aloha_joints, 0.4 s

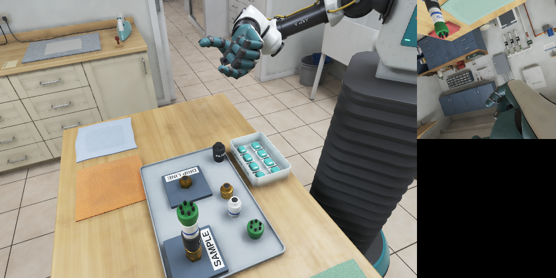R joints 7 63 125 29 -27 -85, 547 -369 456, 90 -27 33, 40 80 -44, 36, tips 15 11 124, 15 82 125, 6 43 74, -10 40 66, -22 39 60. Torso joints 431. Base. Camera 970 -123 656, -65 -42 -64, -51 86 -5
[0.115, 1.096, 2.185, 0.506, -0.470, -1.483, 0.38, 0.015, 0.011, 0.124, 0.015, 0.082, 0.125, 0.006, 0.043, 0.074, -0.010, 0.040, 0.066, -0.022, 0.039, 0.060, 0.431, 0.000, 0.000, 0.000]

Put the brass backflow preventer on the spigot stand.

[0.088, 0.975, 2.150, 0.340, -0.677, -1.093, 0.38, 0.015, 0.012, 0.124, 0.015, 0.082, 0.125, 0.006, 0.043, 0.075, -0.010, 0.040, 0.066, -0.021, 0.039, 0.060, 0.429, 0.000, 0.000, 0.000]
